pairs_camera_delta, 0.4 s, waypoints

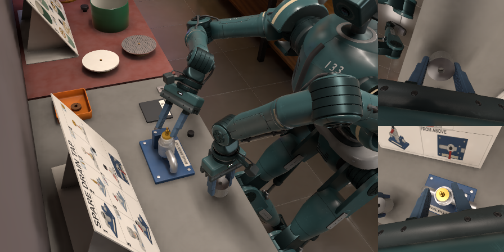R -61 8 1170, -45 88 14, -78 -46 42, 42. L 83 162 1135, -4 73 68, -82 36 -44, 48. Base. Camera 1715, 6 -73 -68

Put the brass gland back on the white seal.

R: position x=+18 y=-67 z=+24 rotation rx=-0.4 ry=+4.4 rz=+4.1 grip=+4 | L: position x=-40 y=-85 z=-28 grip=-10 | base forward=+0 left=+0 turn_left=+0.0
